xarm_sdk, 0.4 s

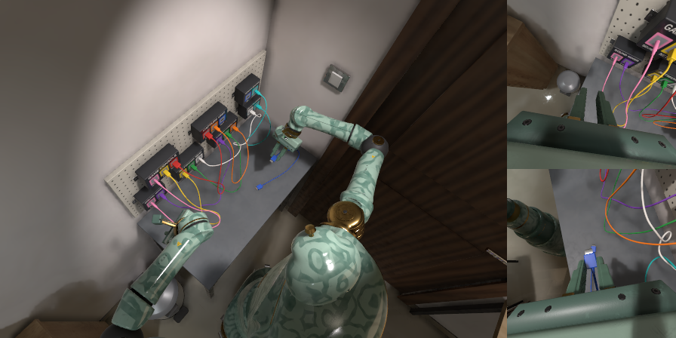R 391 -432 1019, 5 50 -86, 100 -9 0, 20. L 477 81 1151, 49 9 -87, 17 -99 0, 19. Base. Camera 198 195 2103, 19 -42 -89, -80 -58 11
right.set_servo_cartesian([391.2, -432.1, 1018.9, 179.8, -30.4, 84.7])
right.set_gripper_position(153)
left.set_servo_cartesian([476.9, 81.3, 1151.5, -179.7, -29.6, 9.8])
left.set_gripper_position(144)
base.move(0.0, 0.0, 0.0)

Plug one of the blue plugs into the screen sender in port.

right.set_servo_cartesian([431.9, -456.6, 1077.2, 179.8, -30.3, 53.2])
right.set_gripper_position(0)
left.set_servo_cartesian([476.8, 81.6, 1151.5, -179.7, -29.6, 9.8])
